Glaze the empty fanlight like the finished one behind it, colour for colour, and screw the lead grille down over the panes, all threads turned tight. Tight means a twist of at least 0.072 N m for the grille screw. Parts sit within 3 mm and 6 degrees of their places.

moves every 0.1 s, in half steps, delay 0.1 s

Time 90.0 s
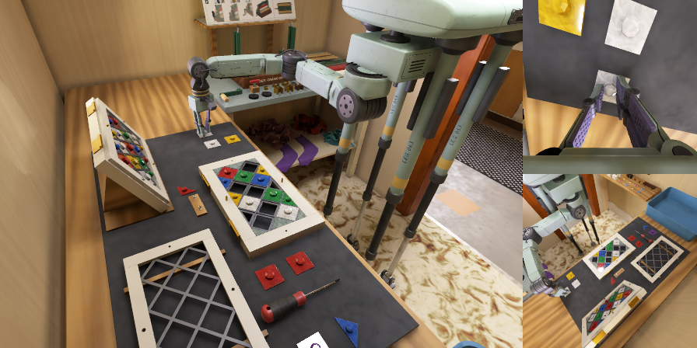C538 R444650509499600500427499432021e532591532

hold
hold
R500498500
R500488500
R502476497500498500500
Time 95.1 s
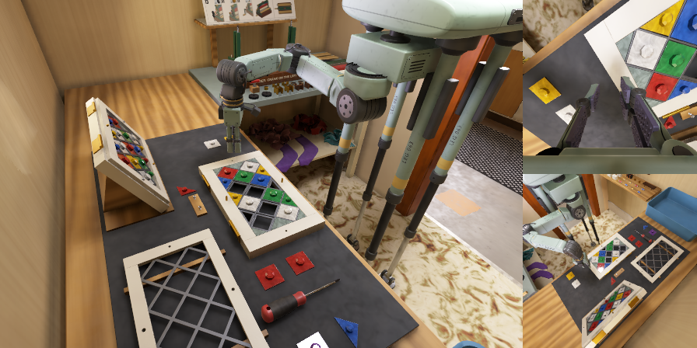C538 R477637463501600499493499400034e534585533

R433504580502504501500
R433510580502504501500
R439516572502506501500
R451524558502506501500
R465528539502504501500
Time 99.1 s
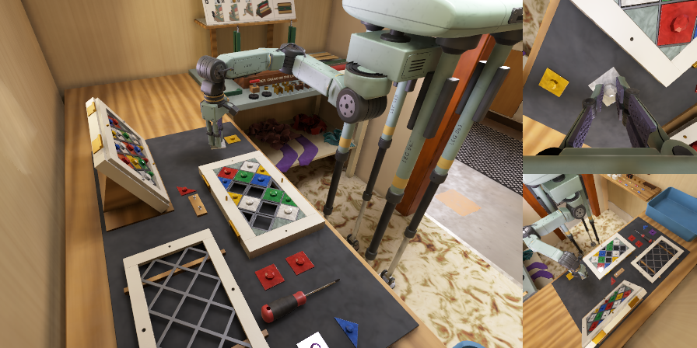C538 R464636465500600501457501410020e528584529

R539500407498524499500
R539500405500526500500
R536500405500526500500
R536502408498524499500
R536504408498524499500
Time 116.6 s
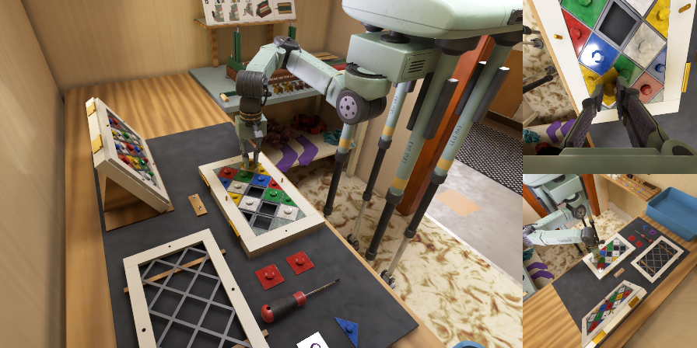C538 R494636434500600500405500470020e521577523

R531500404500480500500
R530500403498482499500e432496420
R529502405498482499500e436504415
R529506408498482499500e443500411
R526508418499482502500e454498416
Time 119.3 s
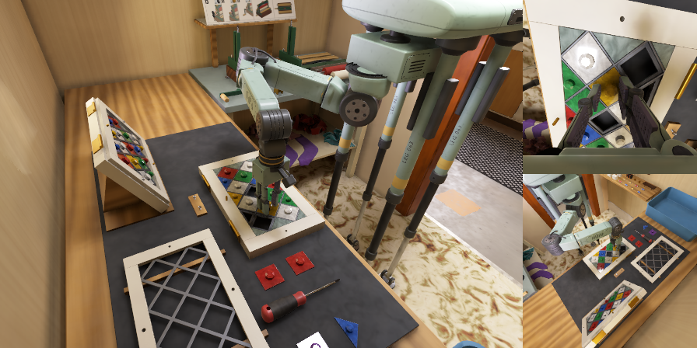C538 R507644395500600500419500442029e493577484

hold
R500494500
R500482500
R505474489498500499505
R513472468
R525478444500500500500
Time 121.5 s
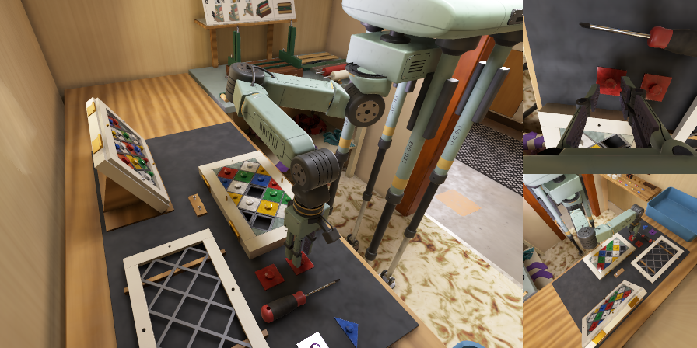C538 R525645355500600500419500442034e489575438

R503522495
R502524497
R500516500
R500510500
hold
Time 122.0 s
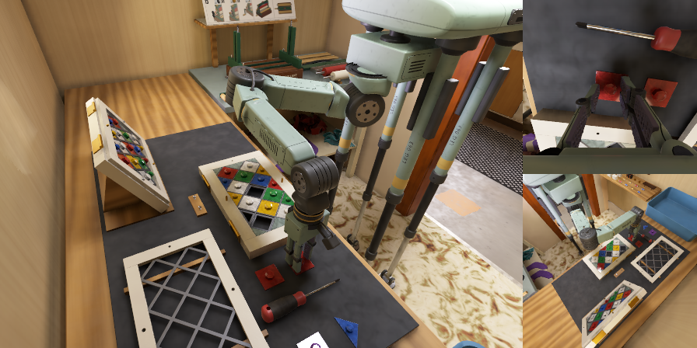C538 R525649354500600500419500442034e489578436

hold
R500500500502500501466
hold
R500500500500500500500
hold
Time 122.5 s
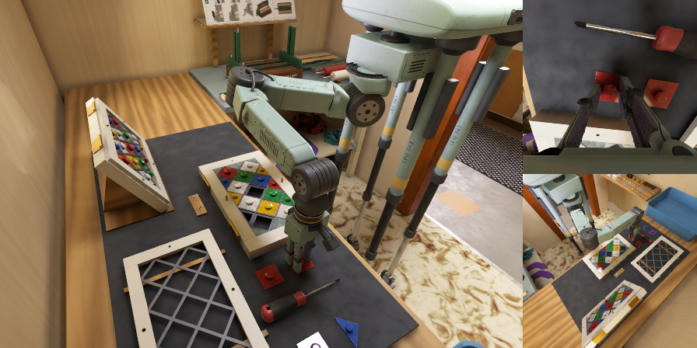C538 R525650354500600500419500442027e489577436

hold
hold
hold
hold
R500498500
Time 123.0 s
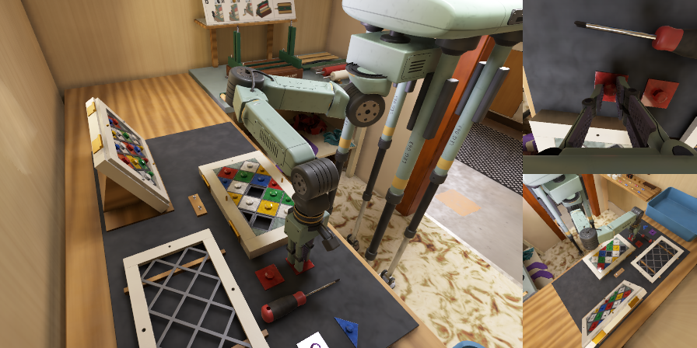C538 R525650354500600500419500442020e489578436

R500488500
R500476503500498500500
R494460515500488500500
R486450530500480500500
R473452552500474500500
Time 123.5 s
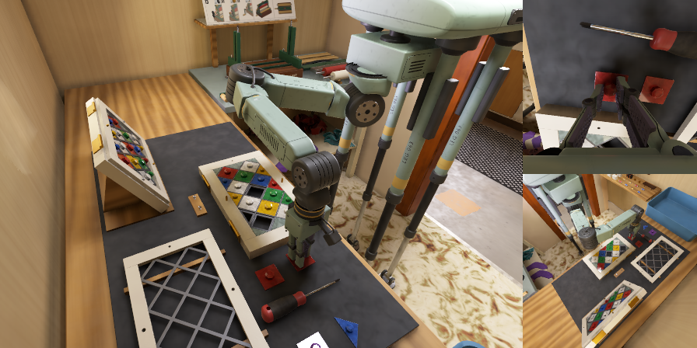C538 R525645356500600500421500439020e489575438

R465464573501472498500
R460476584501470498500
R459486589502470501500
R457494587502470501500
R457500587503470500500e510524600
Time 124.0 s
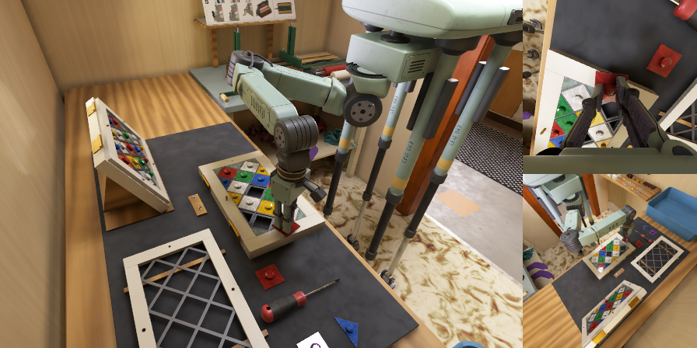C538 R516636374500600499439499421020e489573461

R456500589501470498500e518526599
R457502587500470500500
R459502589502470501500
R460504584502470501500
R463508577500472500500
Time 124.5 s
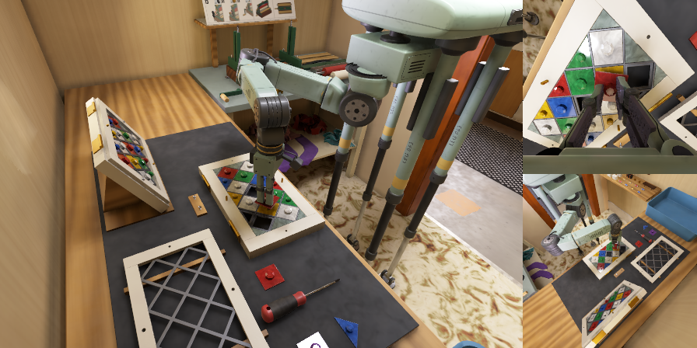C538 R504636398500600500464499407020e494579488

R469512564500474500500
R480516542502480501500
R489520522503488500500
R497516508
R499508502
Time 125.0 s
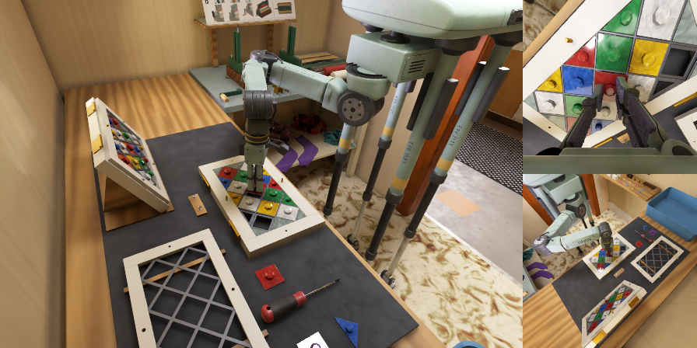C538 R498640413500600500483500401020e501584503

R500502500
hold
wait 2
R500504500499500502500
R498506499
R498508499
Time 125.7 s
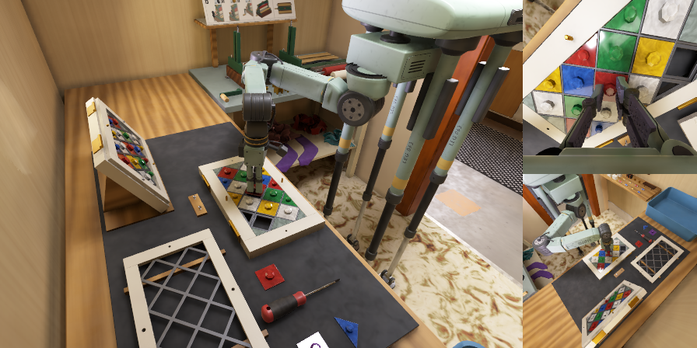C538 R497641413500600500484500401020e502585503

R500508500
R500508500
R500506500
hold
hold
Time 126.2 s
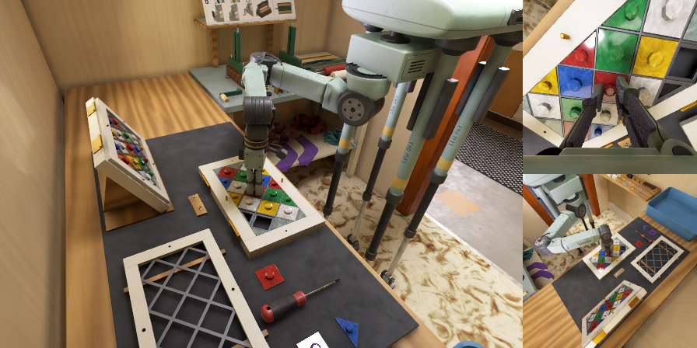C538 R497643413500600500484500401020e502586503

R500500500500502500510
R500500500500502500509
hold
hold
R500498500
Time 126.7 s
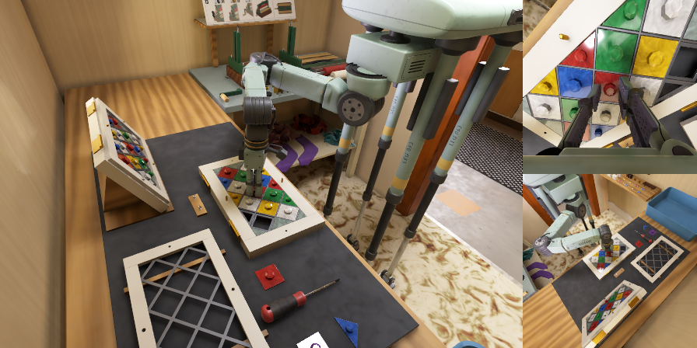C538 R497644413499600500483500401029e501586503

R500488500
R500478497501498498505
R502474477
R507476449
R510482424
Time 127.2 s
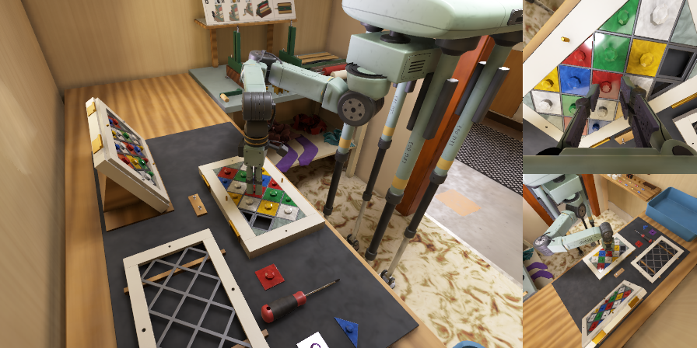C538 R498639410500600500484500401034e500584501

R513490409
R512494400
R513498399
R513498396
R513500399
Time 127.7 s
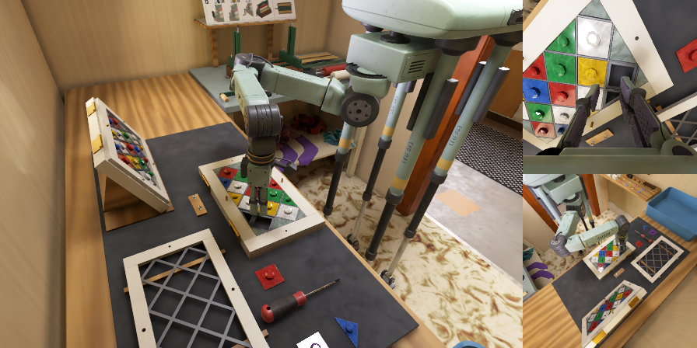C538 R501637384501600501484501401034e490580477

R512502400
R512504400
R512506400
R514512402
R511520419
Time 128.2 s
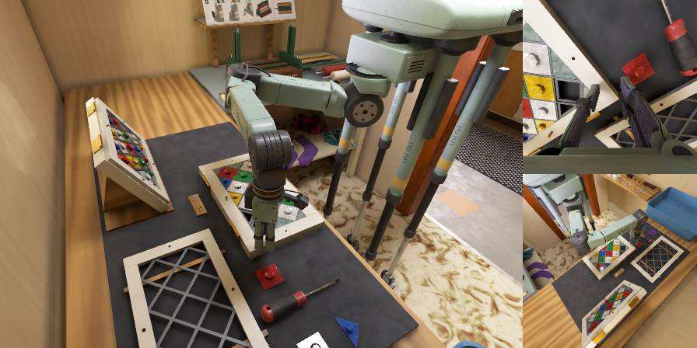C538 R505638355501600501484501401034e488579443

R508526434
R503528461
R502528484
R500518497
R498510499
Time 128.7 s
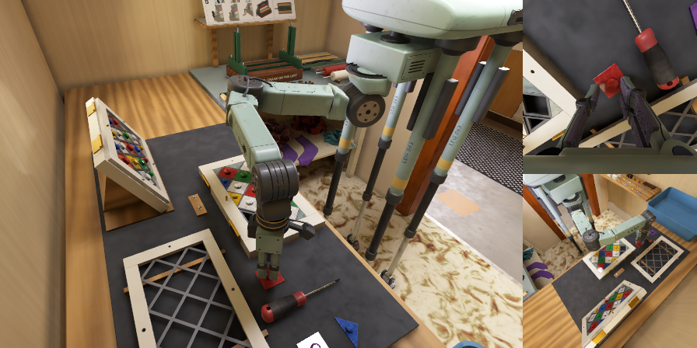C538 R506644345500600501484501401034e489582434

hold
R500502500
hold
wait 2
R504512498
R505522496
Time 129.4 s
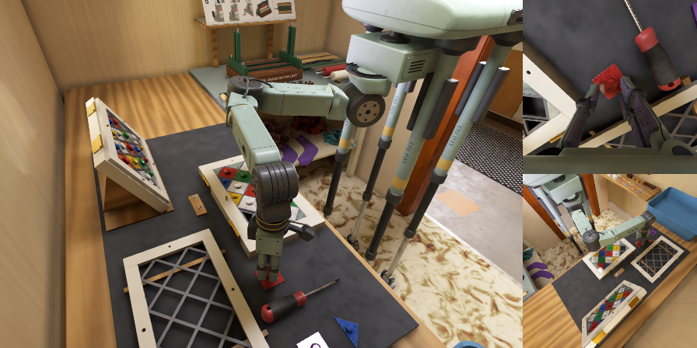C538 R506645345500600500484500401034e489583434

R505522496
R501516498
R498508499
R498504499
R500502500
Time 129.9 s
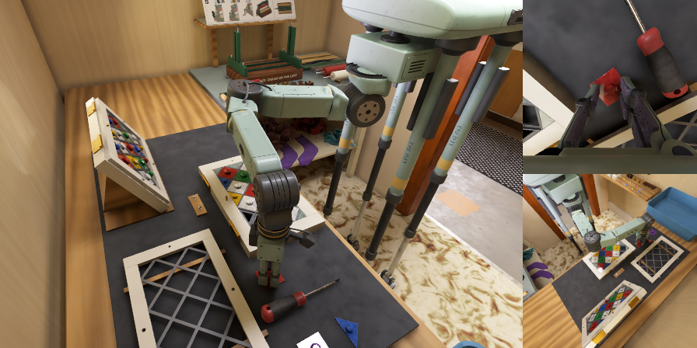C538 R507650344500600500484500401034e489585433

R502500501500502500466
R500500500
hold
hold
hold
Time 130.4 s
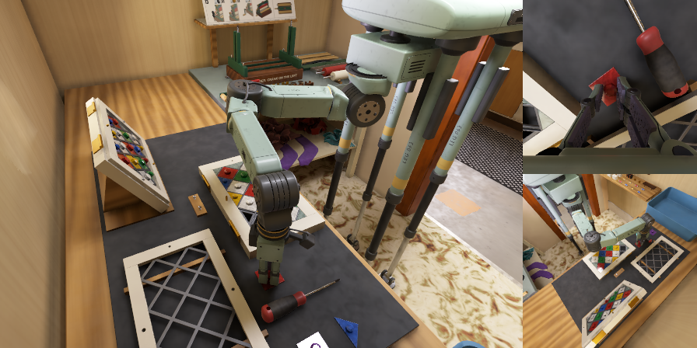C538 R506650344500600500483500401021e489585433

hold
hold
hold
R500498500
R500488500
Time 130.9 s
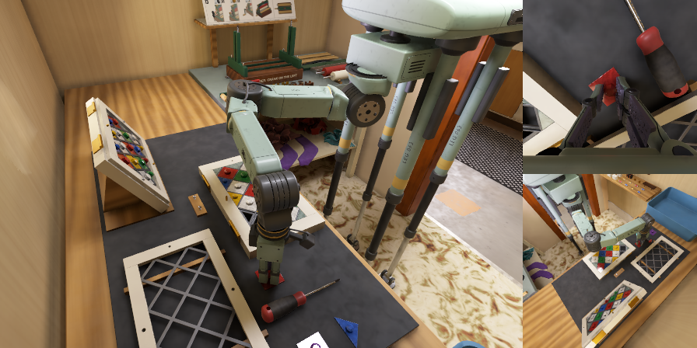C538 R507650344500600500483500401020e489585433

R500476503500502500500
R499460512499510502500
R498450523500520500500
R495454538500528500500
R494466550500534500500e494486550
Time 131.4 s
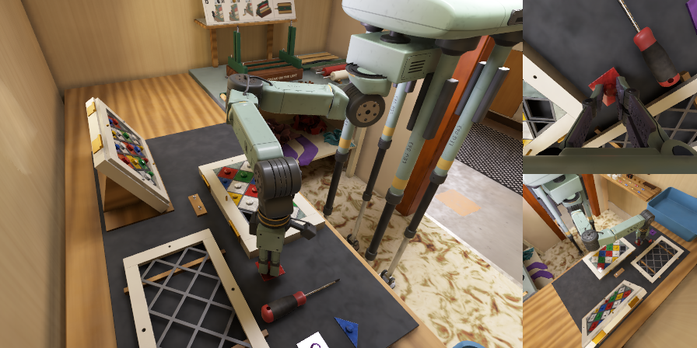C538 R506642347500600500475500403020e488581436

R493478559501538498500
R493488561501538498500
R493496561501536498500
R492498563500536500500
R492500563500536500500
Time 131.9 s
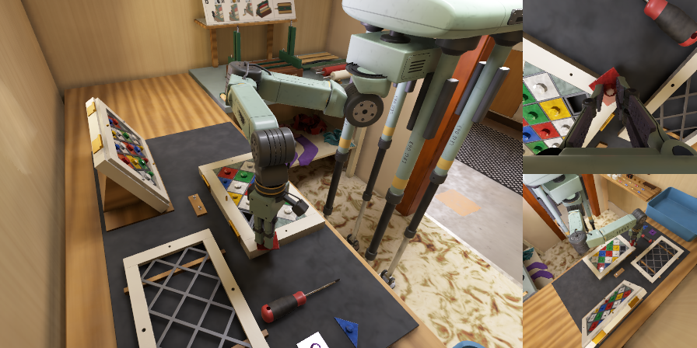C538 R505637362500600499445499417020e487577451

R495502563503536500500
R495506563503532500500
R494510560501528498500
R494516543500520500500
R497518522500510500500
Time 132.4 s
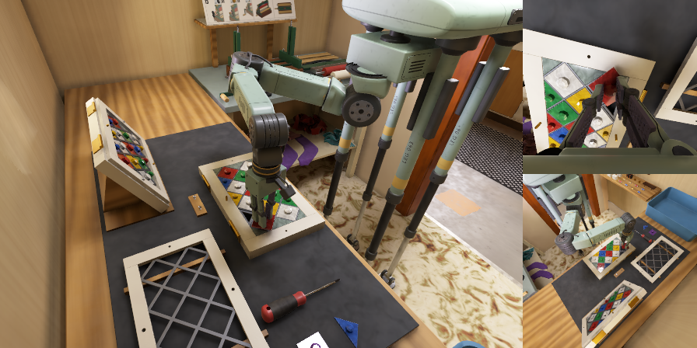C538 R503638379500600500422500437020e489576468

R499516509
R500510503501502498500
hold
R500502500500500500500
hold
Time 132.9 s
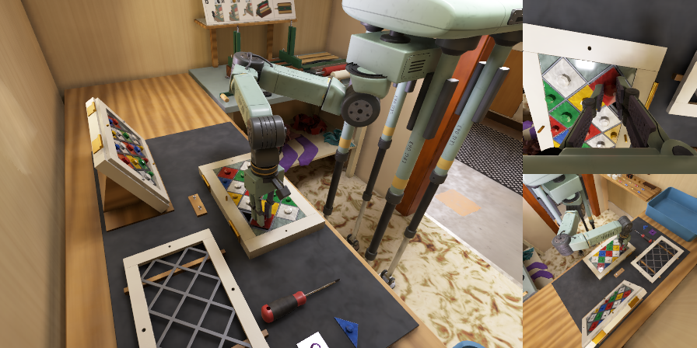C538 R502641382501600500419500442020e489577471

hold
hold
hold
R500504497
R500508497
R500508500
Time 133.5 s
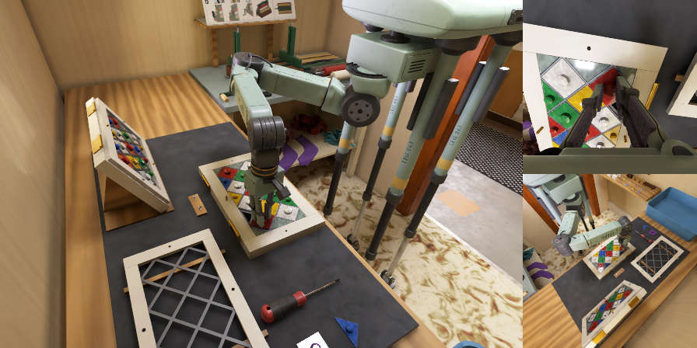C538 R502642382500600500419500441020e489578471

R500506500
R500504500
hold
hold
hold
R500500500500500500510
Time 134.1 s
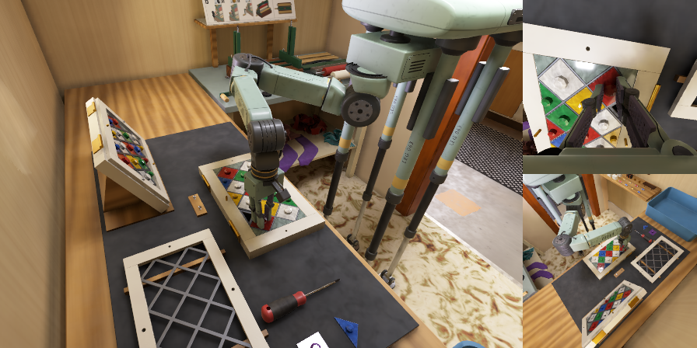C538 R502643382500600500419500441020e489578471

R500500500500500500509
hold
hold
R500492500
R500482500502500501500
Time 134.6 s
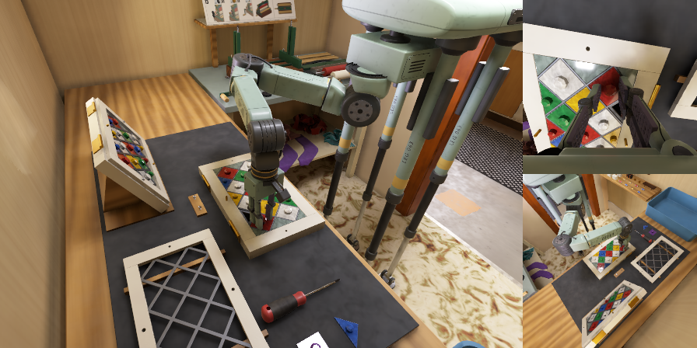C538 R503643382500600500419500441029e489578471

R507474490
R519474470
R536478447
R547486428
R554494418
